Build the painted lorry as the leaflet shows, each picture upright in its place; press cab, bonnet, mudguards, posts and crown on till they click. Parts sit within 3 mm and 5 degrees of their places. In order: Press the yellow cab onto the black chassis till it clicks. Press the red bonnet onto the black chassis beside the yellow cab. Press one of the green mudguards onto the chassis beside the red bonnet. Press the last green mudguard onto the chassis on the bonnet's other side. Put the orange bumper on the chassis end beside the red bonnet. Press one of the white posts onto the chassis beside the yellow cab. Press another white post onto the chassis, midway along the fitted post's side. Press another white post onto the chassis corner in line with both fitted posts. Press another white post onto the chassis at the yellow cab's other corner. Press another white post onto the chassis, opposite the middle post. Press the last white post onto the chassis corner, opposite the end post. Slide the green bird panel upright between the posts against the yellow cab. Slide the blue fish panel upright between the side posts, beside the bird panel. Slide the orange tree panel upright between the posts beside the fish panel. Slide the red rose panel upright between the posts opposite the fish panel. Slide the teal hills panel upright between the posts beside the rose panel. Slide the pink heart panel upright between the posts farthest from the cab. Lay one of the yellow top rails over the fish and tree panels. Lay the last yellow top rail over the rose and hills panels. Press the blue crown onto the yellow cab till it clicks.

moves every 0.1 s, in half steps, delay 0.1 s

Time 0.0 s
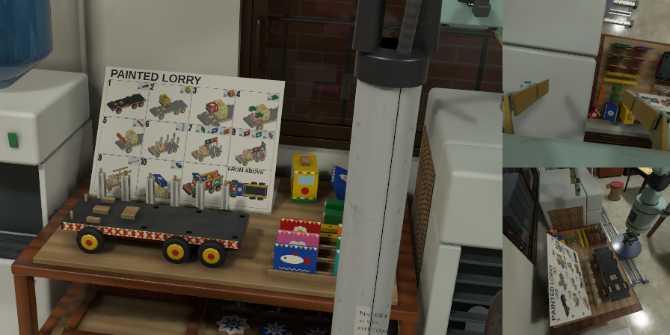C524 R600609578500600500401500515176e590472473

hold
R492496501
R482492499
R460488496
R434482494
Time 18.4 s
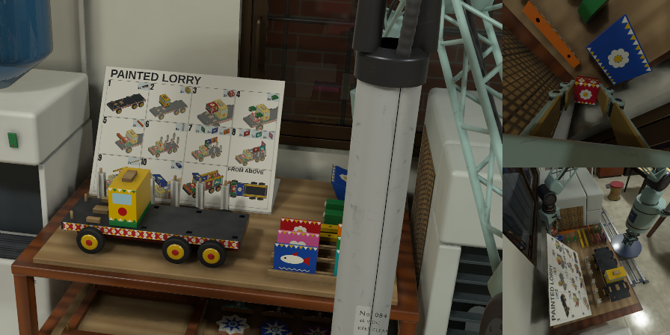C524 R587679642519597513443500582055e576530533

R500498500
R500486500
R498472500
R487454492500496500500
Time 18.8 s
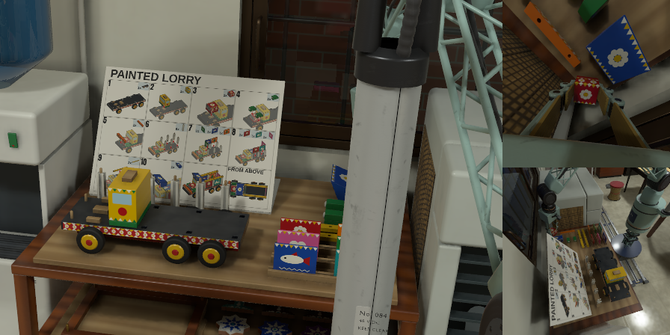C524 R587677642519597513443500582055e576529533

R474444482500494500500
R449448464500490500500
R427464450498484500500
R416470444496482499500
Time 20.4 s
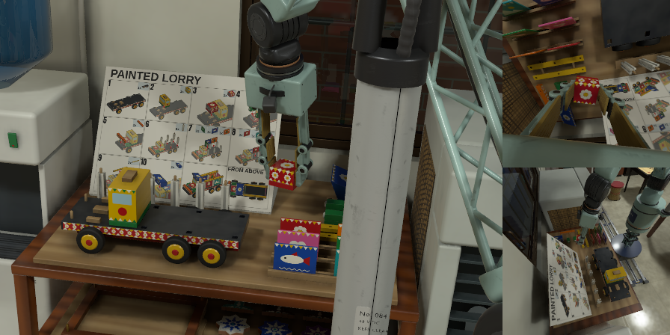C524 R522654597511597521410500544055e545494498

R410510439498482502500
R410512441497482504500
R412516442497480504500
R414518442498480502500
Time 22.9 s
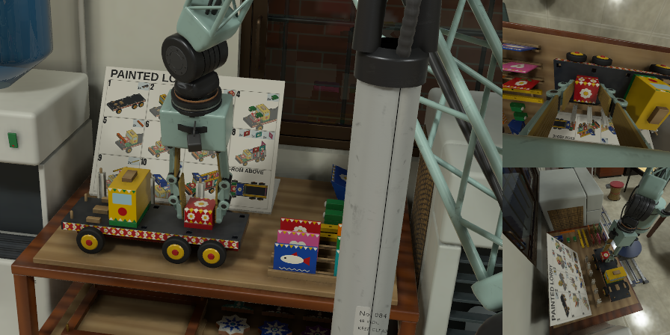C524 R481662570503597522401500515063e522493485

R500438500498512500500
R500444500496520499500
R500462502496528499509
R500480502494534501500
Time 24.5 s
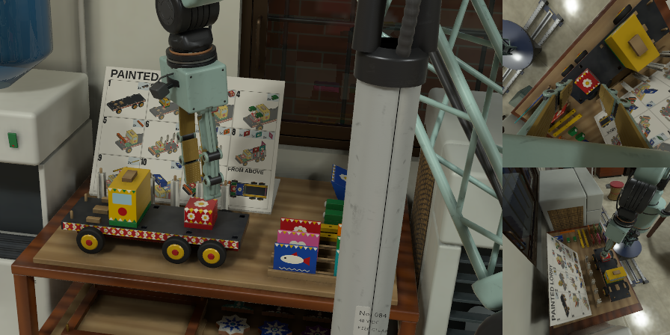C524 R481648571508600504456500590072e525494487

R500506502497536506500
R502508500499534506500
R502508502499534506500
R500508502499534506500
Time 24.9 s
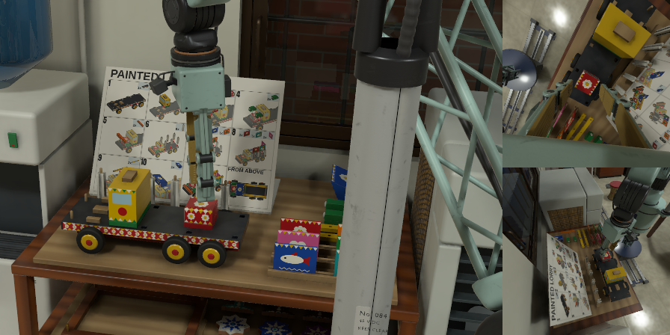C524 R482650571505600502479500598072e526494488

R500510502499534506500
R500510500499534504500
R500510500499532504500
R500506500501522504500
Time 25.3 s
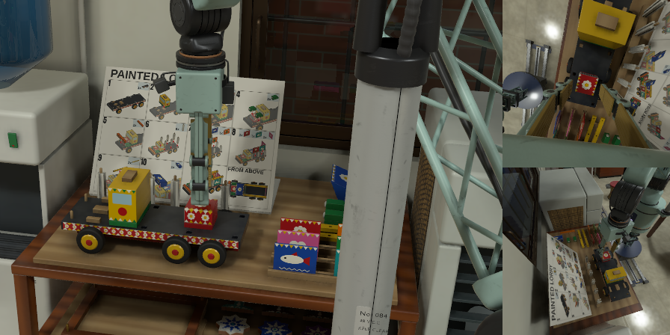C524 R482652572502600500506500600072e527495490

R502504500501514504500
hold
R500502502500502500500
hold
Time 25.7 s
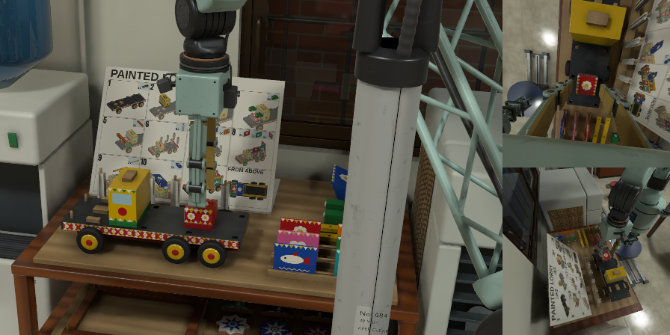C524 R482652572500600500515500599072e528495490

hold
hold
R498508500
R498520500
R498536502
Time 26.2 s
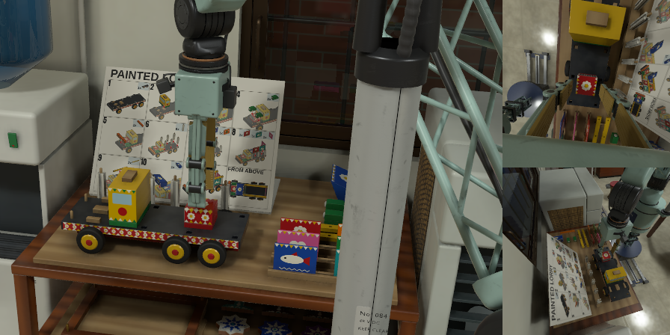C524 R481653572500600500515500599072e527495491

R500544502
R500538500
R500524500
R500508500
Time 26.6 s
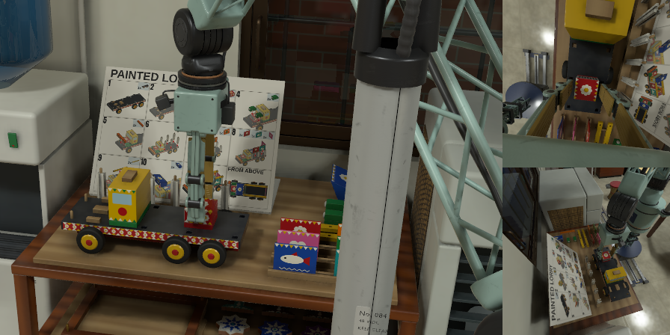C524 R481661572500600500515500599072e525499494

hold
hold
R500500500500500500475
hold
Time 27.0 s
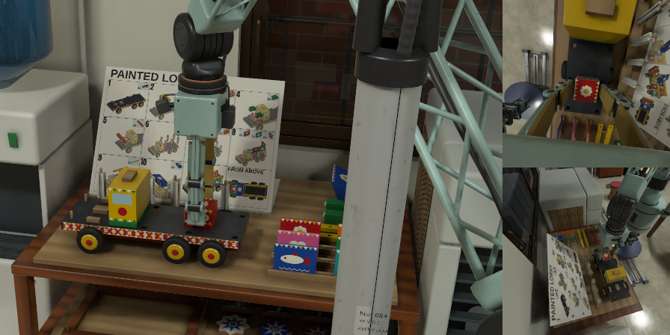C524 R481662572500600500515500599072e525500495

hold
hold
hold
hold
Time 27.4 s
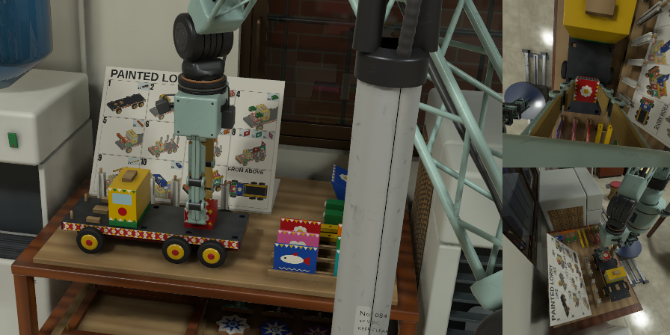C524 R481663572500600500515500599055e525500495

R500498500
R500488500
R500472500500500500490
R494446499
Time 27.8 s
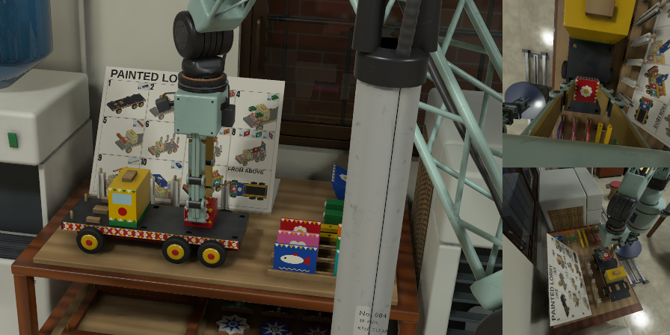C524 R481661572500600500515500599054e525499494

R484426501
R461424506
R438434511498500500500
R417450513
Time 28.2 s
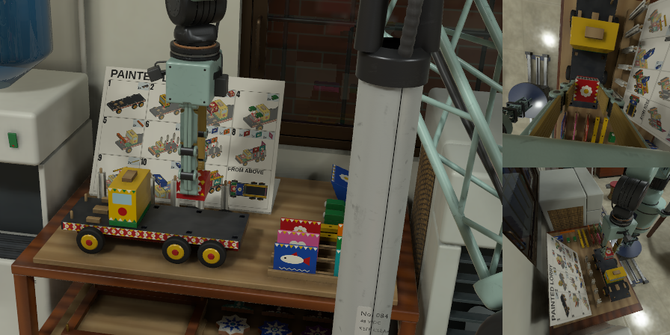C524 R475646573500600501515499599054e526494489

R405458514
R399466515
R398470517
R396476516
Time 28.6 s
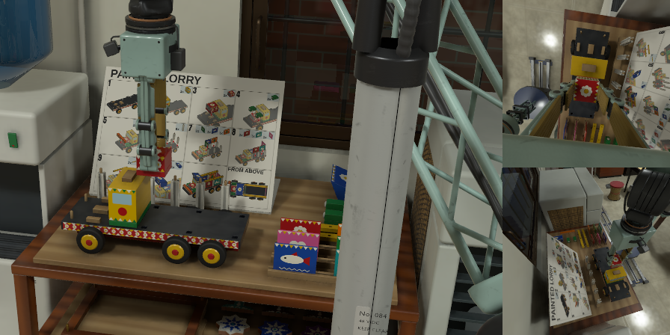C524 R455636576501600499515500599054e517499489

R398482517
R409492514
R425504511
R450532506
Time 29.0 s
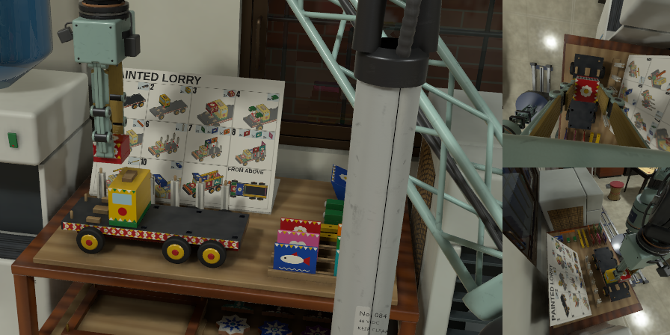C524 R435632579501600499515501599054e505509492

R471562506
R485582504
R494588501
R500574498
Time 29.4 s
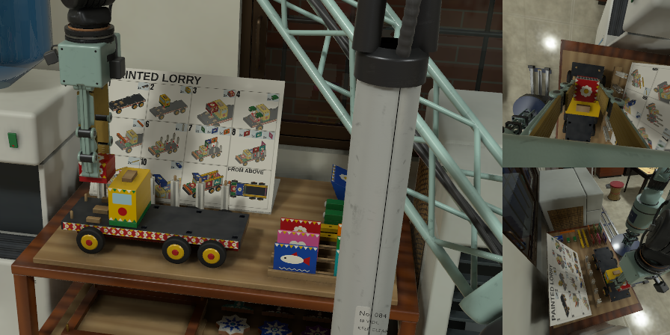C524 R429646580501600499515501599054e499517495

R500556498
R500530498
R500518500
R500508500
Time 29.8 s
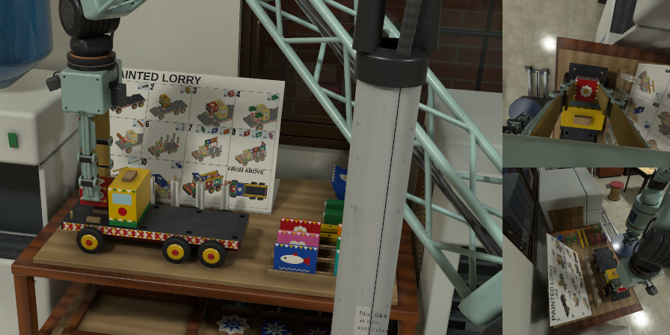C524 R429656580500600500515500599054e497521497

hold
hold
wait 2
R506504499
R512508500
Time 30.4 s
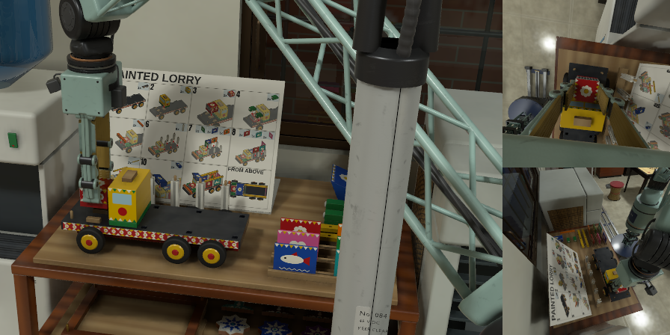C524 R429657580500600500515500599054e497522497

R508512499
R502514500
R500516500
R500514500
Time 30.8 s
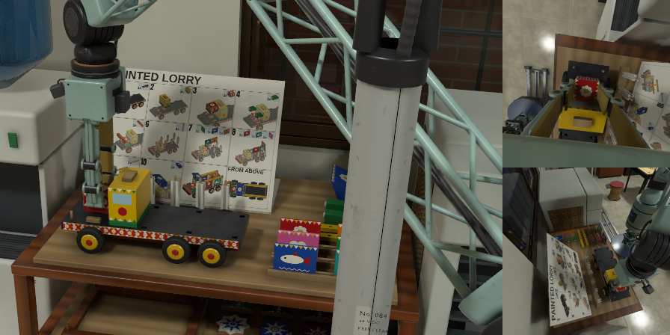C524 R431660580500600500515500599054e498522498

R500516500
R500518500
R500520500
R500526500
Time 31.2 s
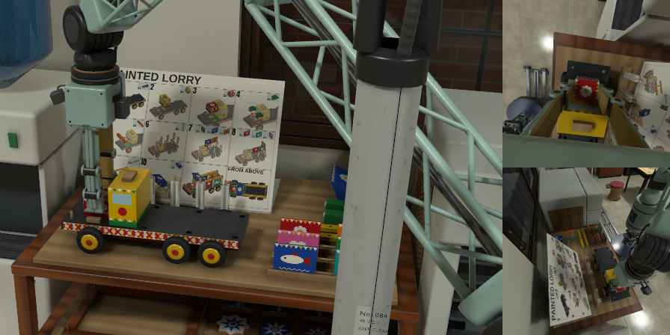C524 R431663580500600500515500599054e497523499

R500528500
hold
hold
hold
R500516500
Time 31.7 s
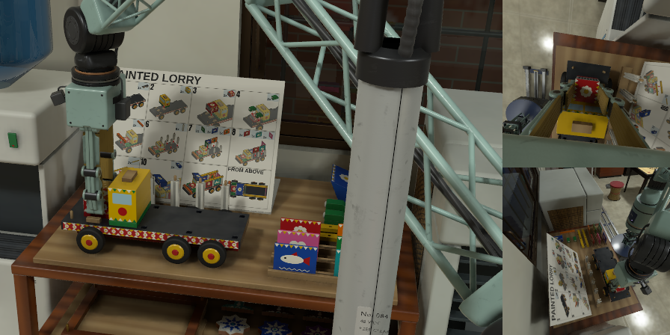C524 R431663580500600500515500599054e497523499

R500508500
R500502500
R500498500
R500496500
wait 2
R500498500
R500500500500502500510
R500500500500502500508
hold
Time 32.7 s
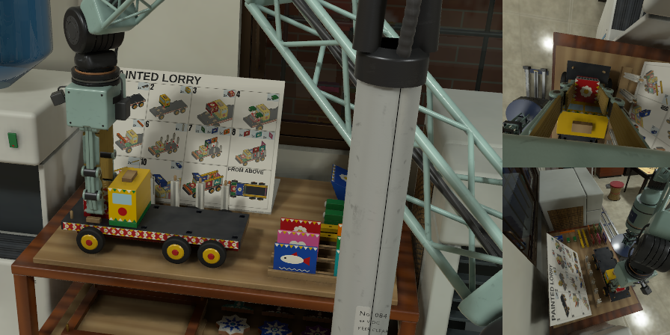C524 R431663580500600500515500599054e497523498

hold
R500498500
R498488500
R496472501
